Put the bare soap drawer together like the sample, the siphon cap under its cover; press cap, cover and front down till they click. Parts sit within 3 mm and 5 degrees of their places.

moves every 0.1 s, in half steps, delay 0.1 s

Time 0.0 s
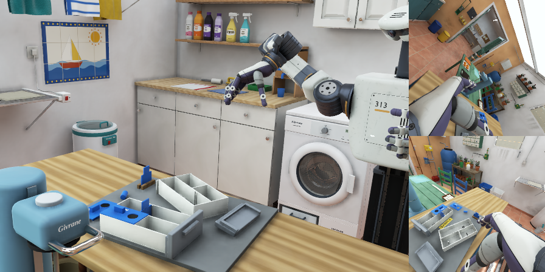C516 R533559551488589457404501529096t515488623i521606624m504606625r487607622l472604602e569524647 L597548442410498543542482589096t515512623i521394624m504394625r487393622l472396602e684620455

hold
L500488500
L500470500
L500454500
L500450500
L500460500
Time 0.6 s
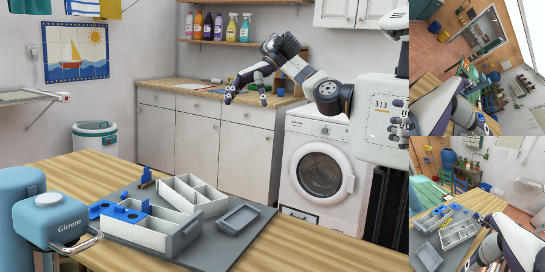C516 R533559551488589457404501529096t515488623i521606624m504606625r487607622l472604602e569524647 L597540442410498543542482589096t515512623i521394624m504394625r487393622l472396602e680615450

hold
hold
hold
L500500500 B500499500
B500491500
B500477500
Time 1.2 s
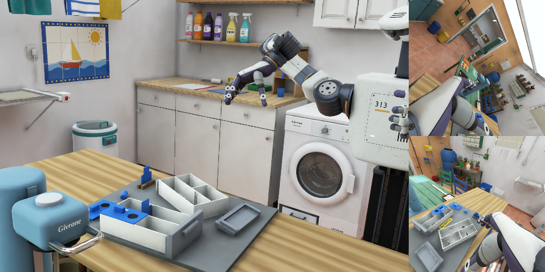C516 R533559551488589457404501529096t515488623i521606624m504606625r487607622l472604602e568524648 L597538442410498543542482589096t515512623i521394624m504394625r487393622l472396602e678613450

B500462500
B500450499
B500442499
B500439500
B500440500
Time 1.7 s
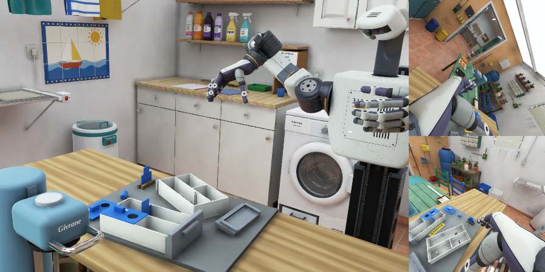C516 R514559565488589457404501529096t515488623i521606624m504606625r487607622l472604602e547524663 L578537457410498543542482589096t515512623i521394624m504394625r487393622l472396602e658613465

B500447500
B500458500
B500472500
B500487500
hold
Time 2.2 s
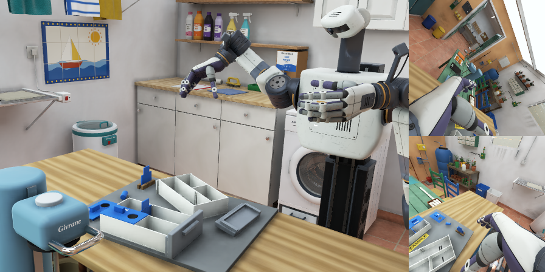C516 R495560580488589457404502529096t515488623i521606624m504606625r487607622l472604602e532524676 L559537471410499543542482589096t515512623i521394624m504394625r487393622l472396602e642613478

hold
hold
hold
hold
hold
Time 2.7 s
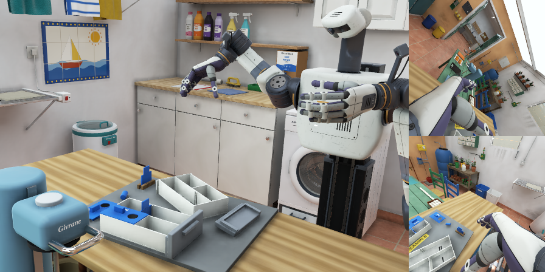C516 R497559579488589457404501529096t515488623i521606624m504606625r487607622l472604602e532524675 L560537470410498543542482589096t515512623i521394624m504394625r487393622l472396602e642613477

hold
hold
hold
hold
hold
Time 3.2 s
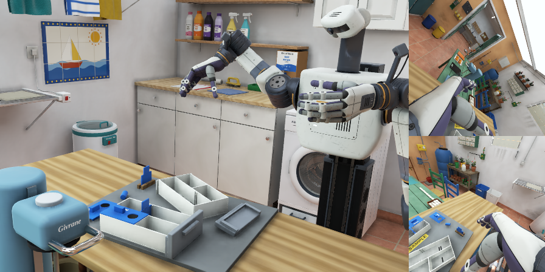C516 R497559579488589457404501529096t515488623i521606624m504606625r487607622l472604602e532524675 L560538470410498543542482589096t515512623i521394624m504394625r487393622l472396602e642613477

Ri498500500m500487500r500495501
Ri496500500m500461491r500472499l501485506
Ri495500500m501443468r501440477l505454502
Rm502452453r502440452l507436478
Ri498500500m502475459r504464447l506451454
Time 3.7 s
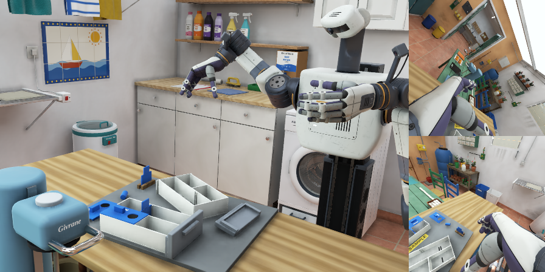C516 R497559579488589457404501529078t515488623i517605624m505557607r485561612l473574609e532524675 L560538470410498543542482589096t515512623i521394624m504394625r487393622l472396602e642613477

Rl504479458
Rm501499492r500500487l501499476
Rm500500498l500501492
Rr500500499l500501497
R502504496498500498500l501500498
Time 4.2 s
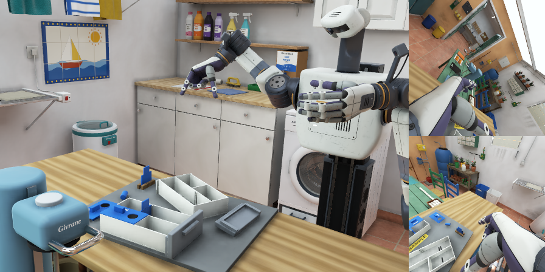C516 R497559579488589457404501529072t515488623i516605624m506543574r490540567l478539561e532524675 L560538470410498543542482589096t515512623i521394624m504394625r487393622l472396602e642613477

R505508490497498494500e496500498
R510516483493496487500e494500497
R515522473488494479500e492500495
R522530466485494472500e489502495
R527532459480494466500e487504493
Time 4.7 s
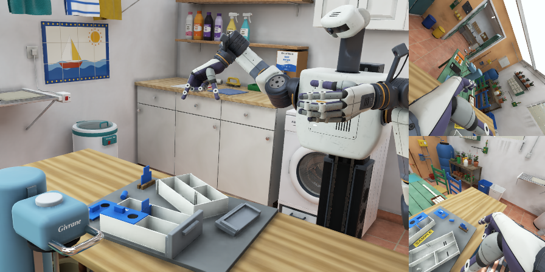C516 R499562576496588453404510527072t515488623i516605624m506543574r490540566l479539559e531524675 L560537470410498543542482589096t515512623i521394624m504394625r487393622l472396602e642613477

R533534453476494461500e485506492
R538532446471496455500e481506490
R541528442467500448500e479506488
R541522436464504442500e477506487
R537514434461508435500e475508487
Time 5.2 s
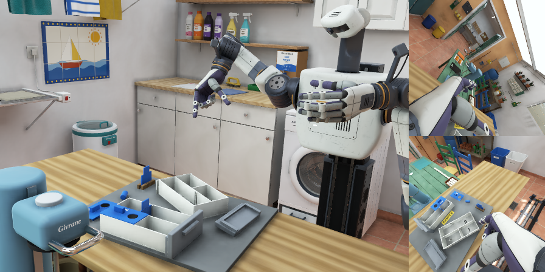C516 R509570561530568433416552516072t515488623i516605624m506543574r490540566l479539559e525525671 L560538470410498543542482589096t515512623i521394624m504394625r487393622l472396602e642613477

R530504431457516431500e473512487
R516496431454524427500e473514487
R497492435454532425500e473516485
R472490439454542423500e473516485
R448494446454554421500e473518485
